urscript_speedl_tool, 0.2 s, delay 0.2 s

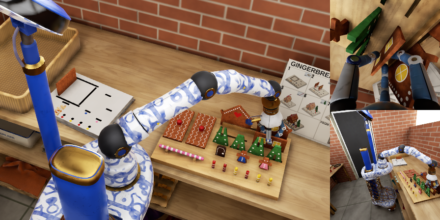R 476 1334 1150, 19 98 -7, 34 0 94, 30, tips 0 -23 147, 19 12 146, -20 11 146. Base. Camera 2216, 2 72 70, 100 -3 0

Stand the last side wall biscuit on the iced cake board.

speedl(in_tool([0.000, 0.000, 0.000, 0.00, 0.00, 0.00]), a=5)
rq_move(216)
set_thumb([0.000, 0.030, 0.000])
set_index([-0.021, -0.015, 0.000])
set_middle([0.020, -0.010, 0.000])
set_base([0.000, 0.000, 0.00])
